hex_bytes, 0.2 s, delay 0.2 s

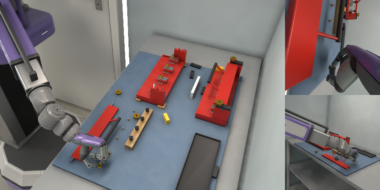R -141 784 465, 23 69 -69, 95 0 31, 0, tips 18 37 104, 19 57 104, 6 33 78, -8 30 70, -17 31 63. Base. Camera 820, 0 69 72, 100 0 0

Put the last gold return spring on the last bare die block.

80480380A7FA7EE7FEFFC800800800800800800800800800800800800800800800800800800
